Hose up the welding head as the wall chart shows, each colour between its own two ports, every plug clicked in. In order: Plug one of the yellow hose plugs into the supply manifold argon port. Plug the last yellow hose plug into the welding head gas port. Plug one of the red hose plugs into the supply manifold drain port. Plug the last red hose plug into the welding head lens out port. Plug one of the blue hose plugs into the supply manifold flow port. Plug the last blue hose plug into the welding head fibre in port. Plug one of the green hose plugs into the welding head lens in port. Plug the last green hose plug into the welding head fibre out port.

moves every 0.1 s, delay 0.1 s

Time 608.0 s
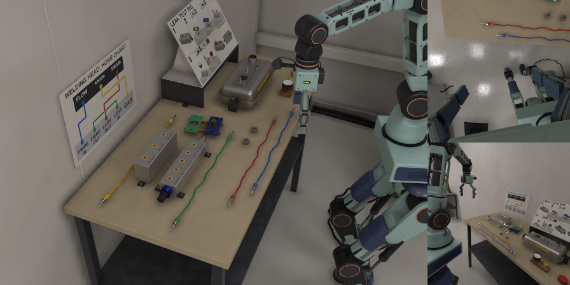C539 R563710540500600500506500600138e643631578

hold
B502502498
B506506494
B513511488
B519517482
B525522476
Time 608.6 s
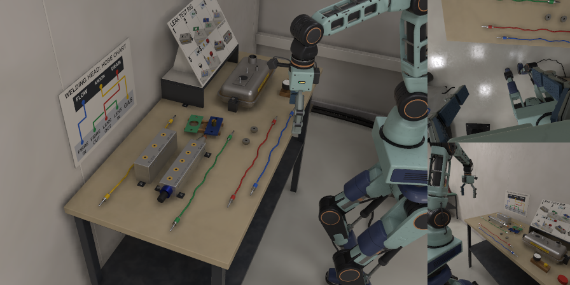C539 R557710540499600499510501600138e638631575

B530526471
B534529468
B537532465
B538534463
B539535462
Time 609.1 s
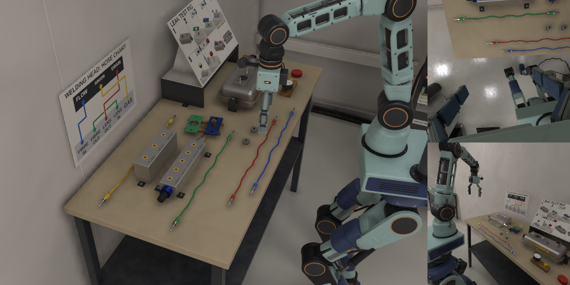C539 R533710540499600500522501598138e618631564

B539534463
B538532464
B535530467
B531527470
B527524474
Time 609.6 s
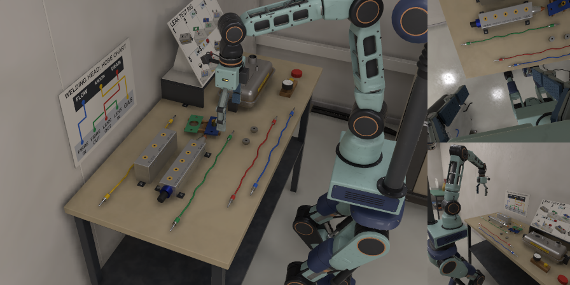C539 R507710544500600500534501594138e595631557

B521519479
B515514485
B509508492
hold
hold
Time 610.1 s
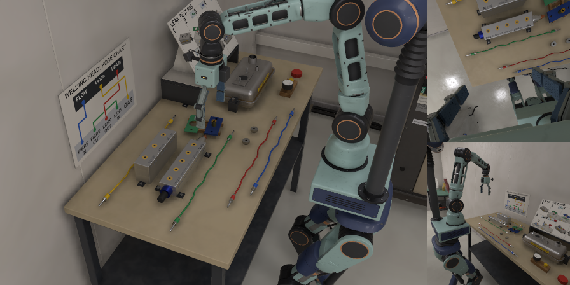C539 R498710546500600500539500592138e586631554

hold
hold
hold
R485502505499502500460
R469505510498506500460
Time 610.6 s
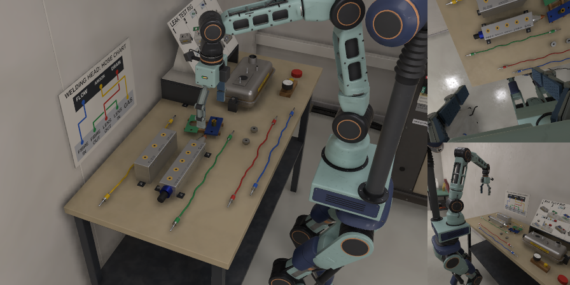C539 R496710546499600499540501592137e584631556

R460515512496513500460
R459522511494519501460
R461525510493523501460
R463527509493525501460
R464528507493525501460
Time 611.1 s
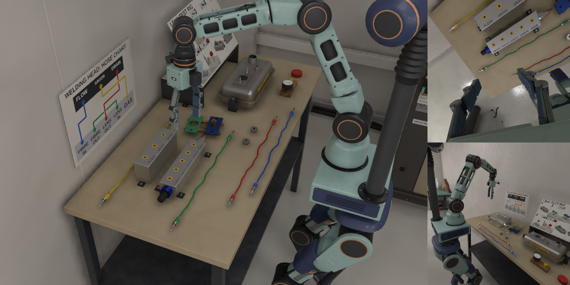C539 R475721552498599489569509571073e564640563

R464528505492525501463
R464528505492525501500
R465529505492525501500
R465529504492525501500
R465529502492525500500
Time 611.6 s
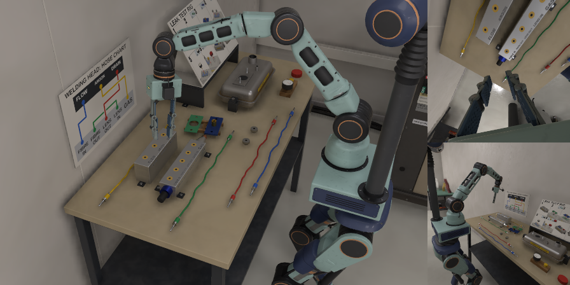C539 R456737555490597477594516531036e549652568

R465530502491525500500
R465531501491525500500
R466530502490525500500
R466530500490525500500
R466531501490524500500
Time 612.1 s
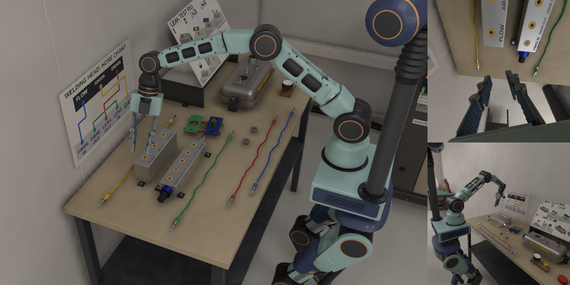C539 R437754556480592467597515482036e536667571

R467532500489524500500
R467532500489524500500
R467532500488524500500
R466534499488522500500
R466537499489520500500
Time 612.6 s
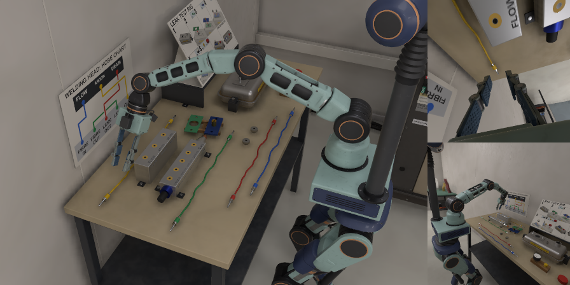C539 R420771556466585460581504442036e527686573

R472536495493513501500
R480532493497507501500
R489518495499503501500
R496506499
hold
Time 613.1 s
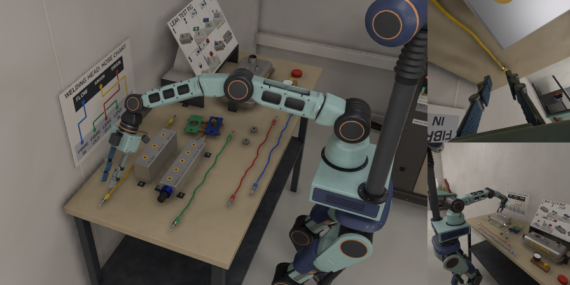C539 R411785554461582458573500431036e521701571

hold
R501502495500499500500
R502504491500497500500
R500506489
R498507489
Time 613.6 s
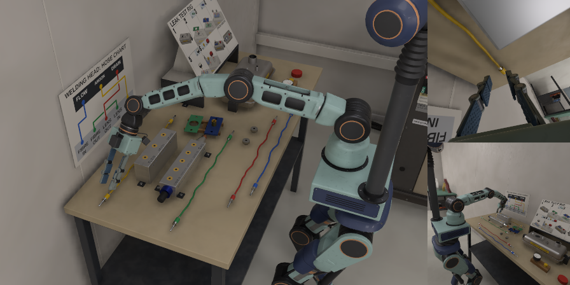C539 R411786551462582458575500433036e521702570

R497510489
R496513490
R496513493
R497510496
R499505499
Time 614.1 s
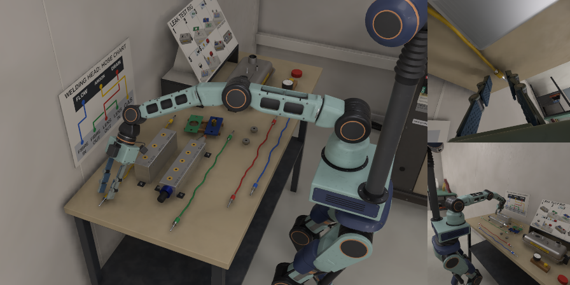C539 R409792546462582458575500433036e519708567

hold
hold
R500500500500500500464
hold
hold
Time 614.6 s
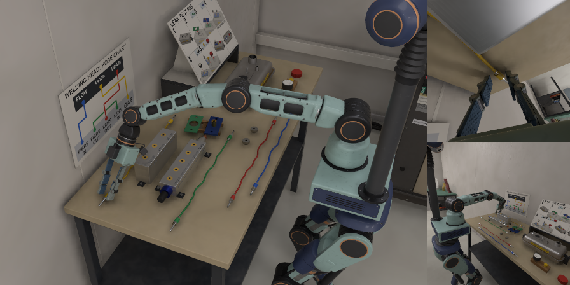C539 R409792546462582458575500433026e519708567

hold
hold
hold
hold
hold
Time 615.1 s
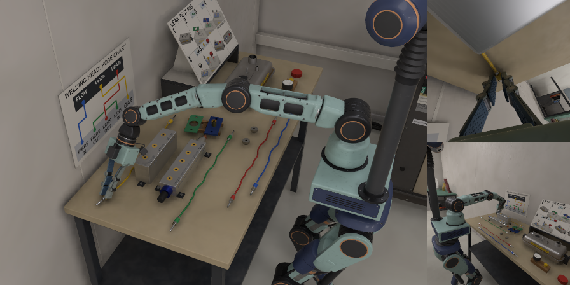C539 R409792546462582458575500433014e519708567

R505487511501499501500
R510474521504497502500
R512466522510493505500
R513470516516488507500e514453502
R513475510519486507500e514457496
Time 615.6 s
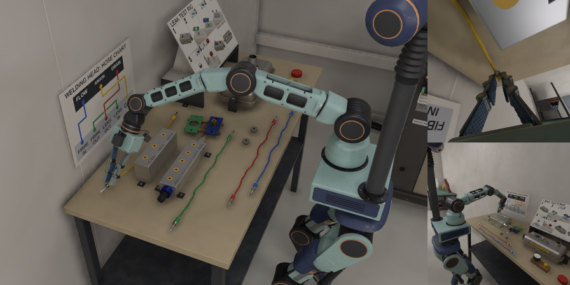C539 R414780554460585465580515443014e524690571

R512477509520486507500
R512479508520485507500
R512479508520485507500
R513480509520485506500
R514481510520485506500
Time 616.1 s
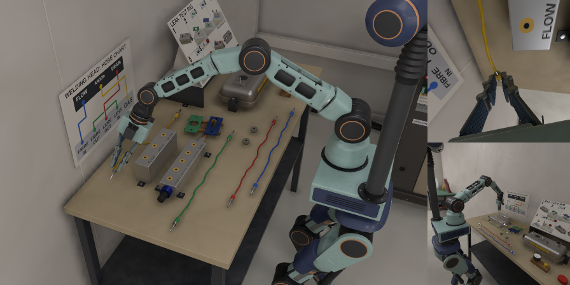C539 R421769559454588486588542478014e533670565

R515482510520485506500
R515482511521485505500
R515483512520485505500
R516485513520486505500
R517486514521486504500
